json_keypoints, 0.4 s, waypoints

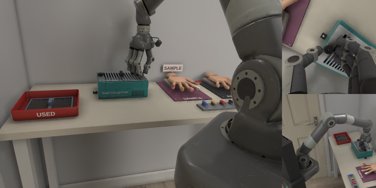R 616 -277 108, -1 0 -100, 8 100 0, 33, tips 0 -29 176, 30 27 178, 0 27 179, -30 27 178. Base. Camera 31 415 347, 60 -71 -37, -75 -66 6
{"arm": {"points": [616.5, -276.5, 228.4, 613.5, -303.5, 108.5, 617.7, -250.2, 108.3], "thumb": [0.0, -29.3, 175.8], "index": [30.3, 26.9, 177.8], "middle": [0.0, 27.4, 178.5], "ring": [-30.3, 26.6, 177.8]}, "base": [0.0, 0.0, 0.000]}

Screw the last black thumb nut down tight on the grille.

{"arm": {"points": [616.3, -276.6, 228.6, 633.2, -297.5, 108.6, 598.2, -256.4, 108.6], "thumb": [0.0, -29.4, 176.0], "index": [30.3, 27.0, 177.8], "middle": [0.0, 27.2, 178.5], "ring": [-30.3, 26.5, 177.6]}}
